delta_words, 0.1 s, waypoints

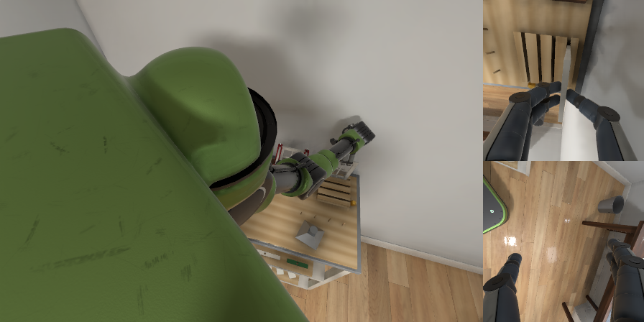R 403 887 -250, 43 90 2, 90 -43 3, 126, tips 0 -75 146, 12 74 147, -12 74 147. L 468 820 586, 12 99 -9, 28 5 96, 3, tips 0 10 145, 12 -10 146, -12 -10 146. Base. Head 68 55. Camera 998, 0 82 58, 100 0 0

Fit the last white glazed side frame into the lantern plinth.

R right 0 tipaway 0i500500500m500500500 L left 2 up 57 near 1 tipaway 0 close 3t500490496i500508497m500508497 B500500500 E499500
